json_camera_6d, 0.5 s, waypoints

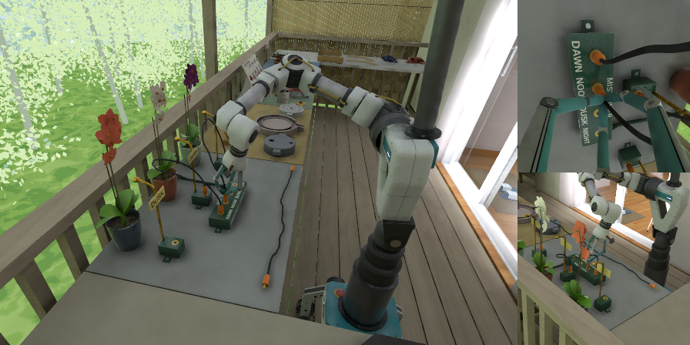R -122 70 1101, -27 68 68, -67 -64 38, 2, tips 0 -6 198, 8 3 201, -7 3 201. Base. Camera 757, 4 -84 -54
{"arm": {"position": [-0.122, 0.070, 1.101], "rotation": [-0.690, 0.357, -0.629, -0.673, -0.637, 0.376], "gripper": 0.002, "thumb": [0.000, -0.006, 0.198], "index": [0.008, 0.003, 0.201], "middle": [-0.007, 0.003, 0.201]}, "base": [0.000, 0.000, 0.000]}

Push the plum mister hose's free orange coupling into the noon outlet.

{"arm": {"position": [-0.123, 0.079, 1.106], "rotation": [-0.692, 0.357, -0.627, -0.687, -0.593, 0.420], "gripper": 0.000, "thumb": [0.000, -0.003, 0.197], "index": [-0.005, -0.003, 0.196], "middle": [0.006, -0.003, 0.196]}, "base": [0.000, -0.001, 0.000]}
